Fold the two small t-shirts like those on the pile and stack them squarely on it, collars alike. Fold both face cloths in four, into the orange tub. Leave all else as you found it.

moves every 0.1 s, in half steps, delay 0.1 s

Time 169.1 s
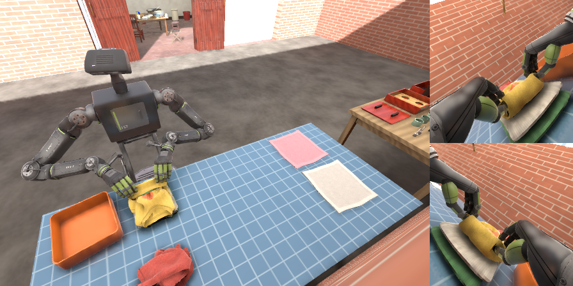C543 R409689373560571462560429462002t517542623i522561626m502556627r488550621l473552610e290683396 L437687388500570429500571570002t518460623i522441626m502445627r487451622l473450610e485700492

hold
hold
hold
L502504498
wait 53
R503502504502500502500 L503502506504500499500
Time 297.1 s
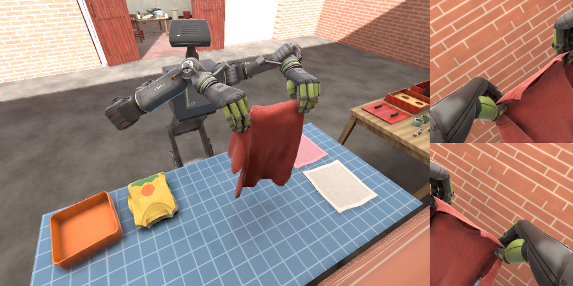C543 R523584356545580460550440438000t515539625i522550626m505547626r487547622l473549609e422599390 L567584377505580440479559578000t515456623i519443625m503446624r488449622l473447609e590584491

R523512458496498499500 L526508459495500497500e492504475
R523512456493500497500 L525510455495500497500e489502473
R525514455 L527510455495500497500
R525514453495500497500 L527510453496500499500
R526516451495498497500 L529512453494500499500
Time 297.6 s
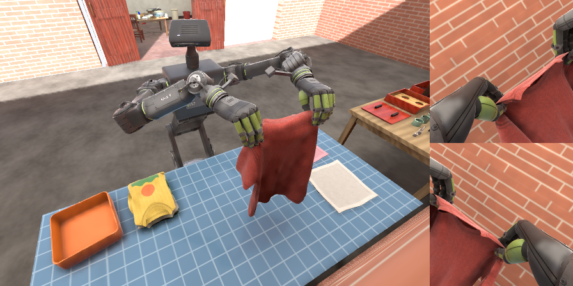C543 R531588344547578458550437440000t515539625i522550626m505547626r487547622l473549609e429602389 L574586365507578438481562576000t515456623i519443625m503446624r488449622l473447609e588586483

R528518447495500497500e531506501 L530514450494500499500
R529516442495500497500 L531514442493500497500
R530516436495500497500 L532516436
R531522432495500495500 L532522434494500499500
R528524437 L530526436494500499500
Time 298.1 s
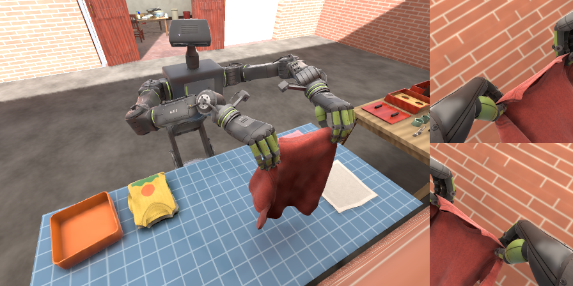C543 R539592327549575456549434443000t515539625i522550626m505547626r487547622l473549609e441604390 L583590348507575434482566573000t515456623i519443625m503446624r488449622l473447609e582591469

R520528452495500497500 L524530451496498499500
R512530472 L513530469496500499500
R498542498500498500500 L502540498498502498500e506516499
R489552520502494500500 L491550520500504500500e526512524
R482558536500490500500 L484558537502506502500
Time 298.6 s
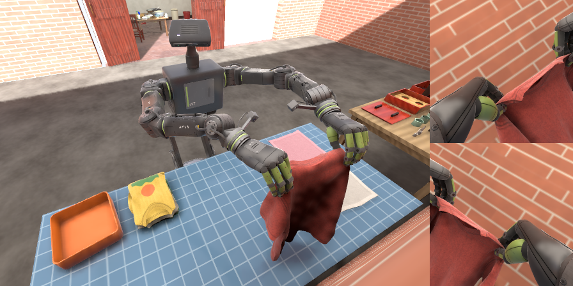C543 R543602319551574455549433444000t515539625i522550626m505547626r487547622l473549609e443610390 L587600339508573432483568571000t515456623i519443625m503446624r488449622l473447609e581597465

R477560542500490502500 L479564546502508502500
R475560545e445540489 L478562548502506500500
R477556546502496500500 L477556546500504500500
R477552546 L476552549500504500500
R475550547500498500500 L476550549
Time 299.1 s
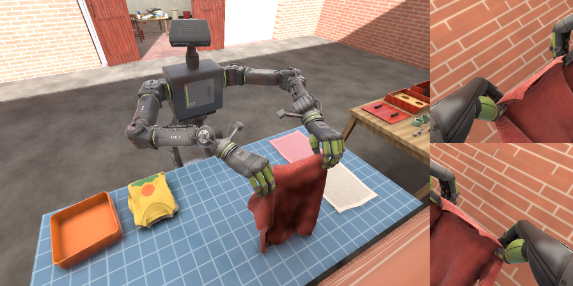C543 R537618330553574459552433447000t515539625i522550626m505547626r487547622l473549609e429621388 L582615351504574433486567573000t515456623i519443625m503446624r488449622l473447609e591607477

R476548549 L476546549
R476548549500498500500 L476548551500502500500
R475546547 L476548551e518528536
R477548546500496500500e465532508 L476548549500502502500e516526536
R477546546e467524508 L475546547e512532533
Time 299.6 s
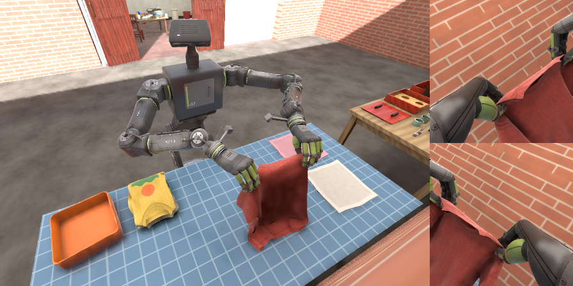C543 R531631343554574459553433448000t515539625i522550626m505547626r487547622l473549609e418633389 L575628364503574432488567573000t515456623i519443625m503446624r488449622l473447609e597617487

R479544544e467526510 L477544544500502500500
R479548542e476536512 L479546544
R481544542500498502500 L481542542500502500500
R480544540 L480544540
R480542538500498500500 L480544540502502500500
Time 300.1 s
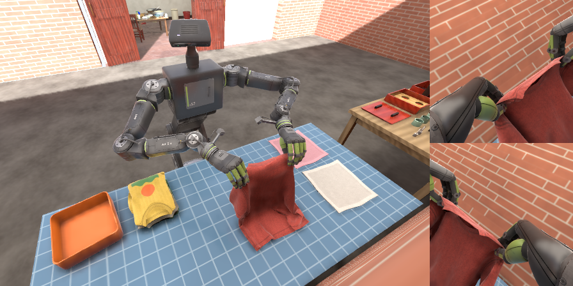C543 R526642355554574460554433449000t515539625i522550626m505547626r487547622l473549609e411641393 L570640375502574432488567573000t515456623i519443625m503446624r488449622l473447609e599625496

R480542538 L480540540
R482540537500498500500 L480538538500502500500
R484538535 L484538535
R483538531500498500500 L483538533
R483536531 L483536533
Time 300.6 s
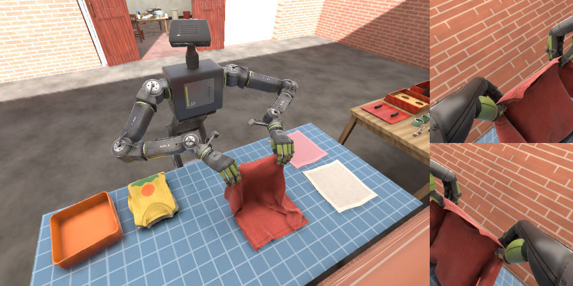C543 R521653364555574461554433450000t515539625i522550626m505547626r487547622l473549609e404649397 L565651385502574433489567573000t515456623i519443625m503446624r488449622l473447609e600632503

R485534531500498500500 L485534531
R487532529e482512511 L487532529
R486530525500498500500e484510511 L486528527500502500500
R490518516 L491516518
L497506507
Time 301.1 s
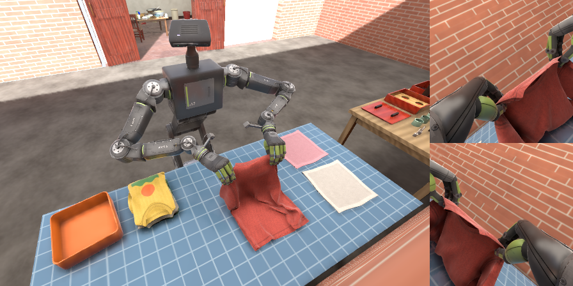C543 R517662371556574462555433451000t515539625i522550626m505547626r487547622l473549609e400653401 L561660392501574433490567573000t515456623i519443625m503446624r488449622l473447609e600637507

hold
hold
hold
hold
hold
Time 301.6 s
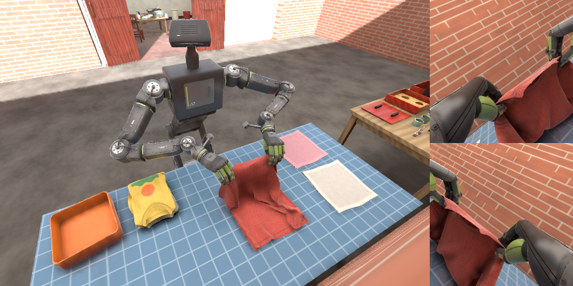C543 R517662372556574462555433451000t515539625i522550626m505547626r487547622l473549609e400653400 L561660392501574433490567574000t515456623i519443625m503446624r488449622l473447609e600637507

hold
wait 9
R503514508500496500500 L492514503500504500500
R508526513500494500500 L487528504500510500500
R509534515500492502500 L485536505500512502500
R509536517502492502500 L483536505500512502500e496512503
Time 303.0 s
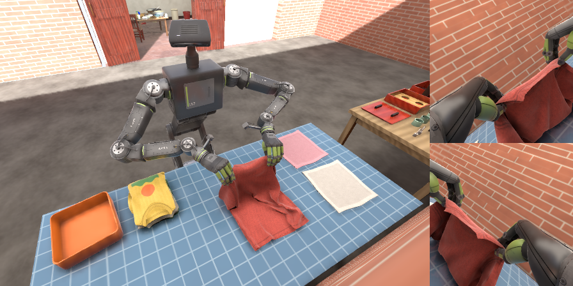C543 R518665373557574463557433452000t515539625i522550626m505547626r487547622l473549609e400655402 L559664393498574433493567574000t515456623i519443625m503446624r488449622l473447609e599639508

R507538519500492500500 L479538506500512500500e496512501
R508540521500492498500 L479540508500512500500
R508544523500490500500 L477544510500514500500
R506546525500490500500 L475544510500514500500
R500546526500494500500 L478546514500510500500
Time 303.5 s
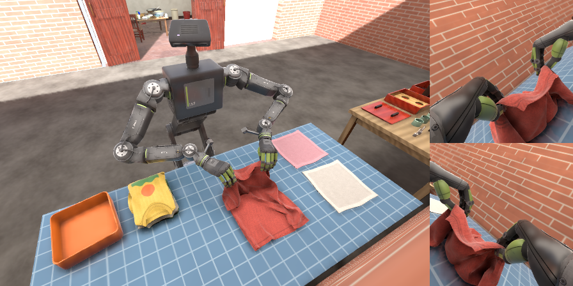C543 R521676379559574469561433457000t515539625i522550626m505547626r487547622l473549609e400661405 L554674394490574434502567574000t515456623i519443625m503446624r488449622l473447609e597644509

R494546525500496500500 L481546519500506500500
R488546526500500500500 L486546527
R482548525e485530533 L489548532500498500500
R477546530500504500500e482528536 L490544536500496500500
R473542531500506500500e478528538 L490540540498494500500
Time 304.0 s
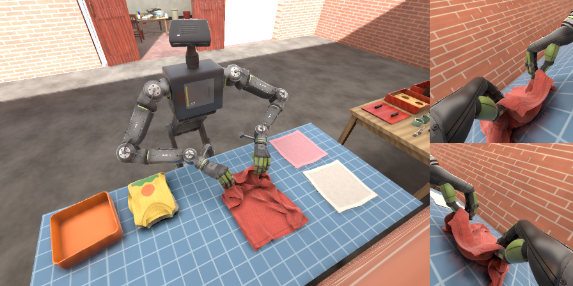C543 R518689386559574470562434458000t515539625i522550626m505547626r487547622l473549609e397669414 L550687401488574434504567575000t515456623i519443625m503446624r488449622l473447609e594653516

R469536534500508498500e477528542 L493534544498492500500
R465530536498510498500e475526547 L494530550500490500500e492510536
R464524536498514500500 L492522552500486500500e494506536
R462520537500516500500 L490518552498484500500e492508536
R466516540500514498500 L490516550498484498500
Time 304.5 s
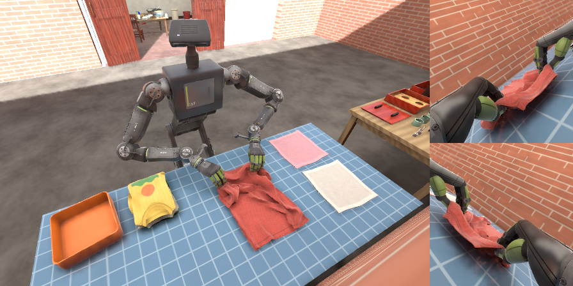C543 R509697395556574463557433452000t515539625i522550626m505547626r487547622l473549609e390676426 L548695413494574433496567574000t515456623i519443625m503446624r488449622l473447609e591657526

R470512541498514498500 L488512549498486498500
R474510541498512498500 L486508547498490500500
R476506540498510498500 L485506543498490500500
R478506538498508500500 L484506539498490500500
R480506536500508500500 L484506537500492500500
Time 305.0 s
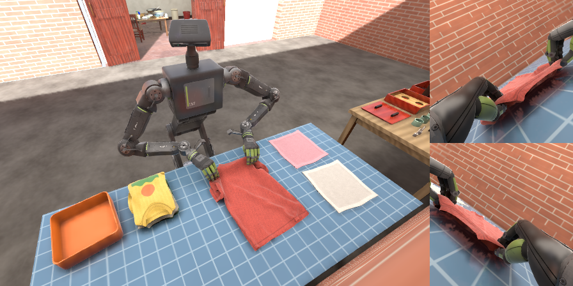C543 R501699406553572456550431447000t515539625i522550626m505547626r487547622l473549609e386680438 L545697426503572431488569571000t515456623i519443625m503446624r488449622l473447609e588659533

R481506534500508498500 L484504535500494500500
R485504529500506498500 L485502531500494500500
R491502518 L491502518
L497502505
L500502500
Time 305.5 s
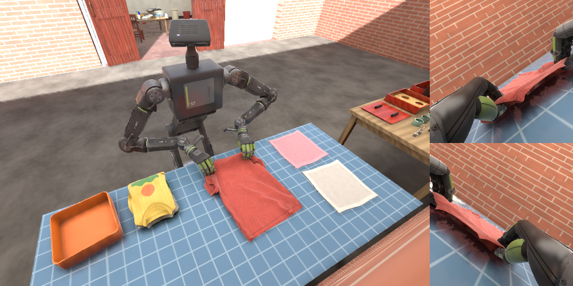C543 R497699412552572453546431445000t515539625i522550626m505547626r487547622l473549609e384682444 L541697433506572431484569570000t515456623i519443625m503446624r488449622l473447609e587660537

hold
hold
R498502500
L502502498
R500502500
L502502500
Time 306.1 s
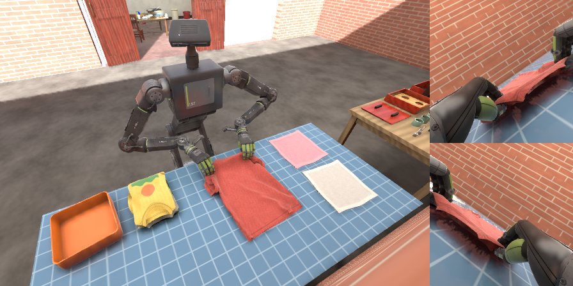C543 R497699412552572453547431445000t515539625i522550626m505547626r487547622l473549609e384682444 L542698433506572431484569571000t515456623i519443625m503446624r488449622l473447609e587660536

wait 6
Rt503527487i497485493m500495496r500503500l499502500 Lt503480490i501513495m501504498r499498500l499498500
Rt501510495i499500498m499507499r500506499l498510501 Lt502496497i501503498m501497500r499492500l498491501
Rt500493499i499512500m499515500r499517500l499517501 Lt500512501i501493500m500490501r500490500l499488500
Rt499487500i499515500m500517500r500517500l501515500 Lt500516502i500491500m500489501r500488500l500488500
Rt500484501i498515499m500514500l501510499 Lt499517502i500490501m500491501r500491500l501493499
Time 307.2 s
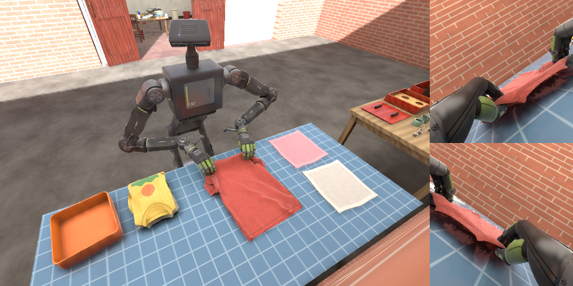C543 R497699412552572453547431445004t515538623i522557625m504558625r487558621l471562610e384682444 L542698433506572431484569571007t515461623i521440625m504439625r487441622l472437609e587660537

Rt500491501i499507500m500506500 Lt500509501i500495500m500496500l501495500
Rt500498500 Lt500503500i500499500m500499500l500498500
Rr500501500
Ri500499500 Lt500499500
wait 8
R502502498
R502504498
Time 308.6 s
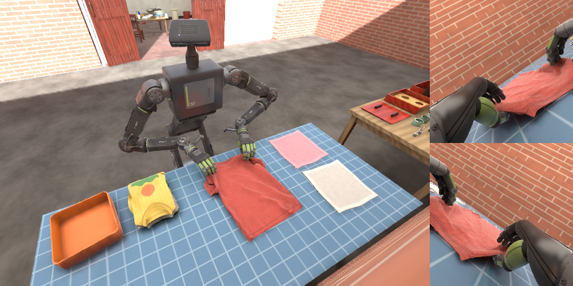C543 R497699412552572453547431445025t515527624i521567625m504567625r487567622l472568609e384682444 L542698433506572431484569571024t515473624i521433625m504433625r487433622l472431609e587660537

hold
hold
R492502513t500498500i500502500m500502500r500502500l501502500e494498503 L494502513498500498500t500502500i500498500m500498500r500498500l500498500e502496502
R484502527498502500500e486496512 L488502528
R477502534l500502500 L486502537
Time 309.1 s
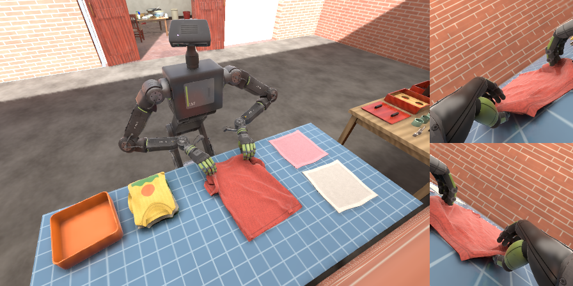C543 R496700414551572453547431445026t515526624i521567625m504568625r487568622l473569609e383681445 L541698435506571430485570570026t515474624i521432625m504432625r487432622l472430609e587659538

R473502535 L487502541
R470500537500500502500 L488500547502500500500
R468496538502502502500 L490496550504498501500
R469492532505502503500 L495492543506498501500
R469488523505504505500 L502486534508496501500
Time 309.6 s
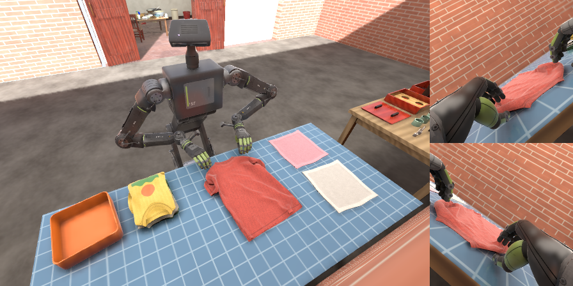C543 R488699424550573453546432444028t515525624i521568625m504569625r487569622l472571609e375678451 L538697448507573432484568571028t515475624i521431625m504431625r487431622l472429609e588654544

R475480510508508509500 L510480523510492500500
R480476499508510513500 L512482512510492500500
R489484496 L509492503508496499500
hold
R500502498500502500500 L500502500
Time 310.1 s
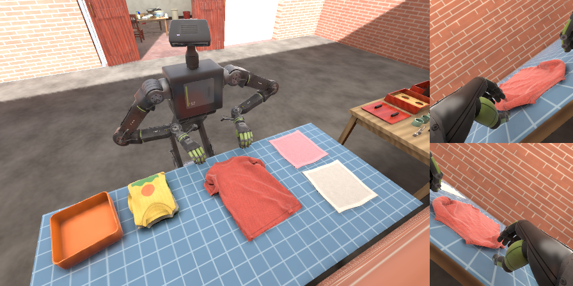C543 R483694426542578454548438438028t515525624i521568625m504569625r487569622l472571609e374677453 L540693452510578438481563575028t515475624i521431625m504431625r487431622l472429609e589650545

hold
hold
R507500481500504502500t500497500i500503500m500503500r500503500l500503500e514508486 L513498482500494498500t500501500r500499500l500499500
R516498461501508504500 L528496463501490496500
R520498450499510504500 L535496454503488495500
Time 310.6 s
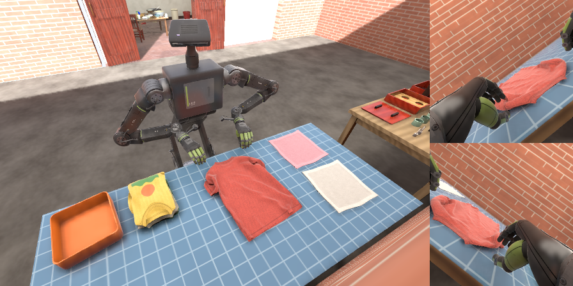C543 R483694423540579453547438437031t515524624i521570625m504570625r487570622l472572609e377679451 L542693450512577438479563575028t515475624i521431625m504431625r487431622l472429609e589652544

R518496450499510504500 L535496456506488497500
R518494448501510506500 L534494458506488497500
R517496446503510506500 L534492458506486499500
R515496445507510505500e539512465 L536494460509486503500e506510464
R513494445511510506500e538508459 L534494462513486504500
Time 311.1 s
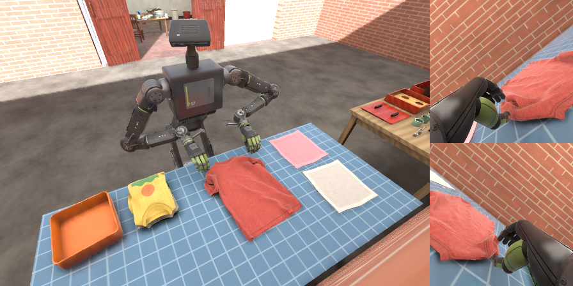C543 R488692409531581450543441432034t515522624i521571625m504571625r487572622l472574609e388684444 L552691438521581444471559575029t515475624i521431625m504431625r487431622l472429609e590655536

R513494445516508510500e543506456 L532494462517484507500
R511494445520508511500e547502454 L531494464522484509500
R510494450522510512500e551500453 L528494471524484510500
R507494456525510514500 L521496478524486512500
R505496469524508512500 L514500486522486512500
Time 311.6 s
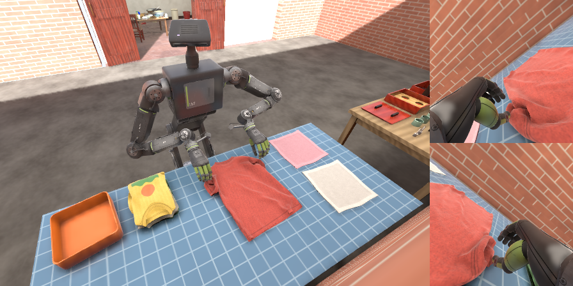C543 R491691395519591463542459419034t515522624i521571625m504571625r487572622l472574609e401685432 L560689430520591463456542579029t515475624i521431625m504431625r487431622l472429609e591657524

R503500481522508511500 L511502492520486513500
R502502488522510509500 L507502495520486513500
R502504489522510509500 L507504495518488511500
R500508490520508509500 L505506495518490511500
R500510490517508507500 L505510495518490513500
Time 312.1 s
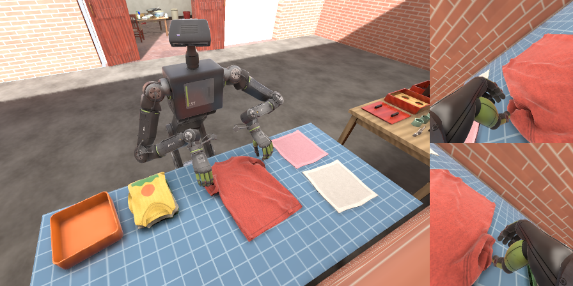C543 R492692391507598483538481409034t515522624i521571625m504572625r487572622l472574609e412685427 L563690429512598483443521579029t515475624i521431625m504431625r487430622l472429609e591659515

R501512492517508507500 L503510495516490512500
R501512496517508507500 L504510497514490510500
R499510496515506506500 L504510497512492510500
R500510498513506504500 L502510498512494510500
R500508498
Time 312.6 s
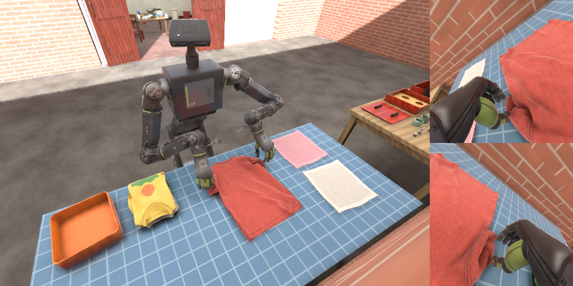C543 R492695389500600498533498405034t515522624i521571625m504572625r487572622l472574609e418684425 L563692428501600498435503576029t515475624i521431625m504431625r487430622l472429609e590660510

hold
R498500500500500500500
hold
hold
hold
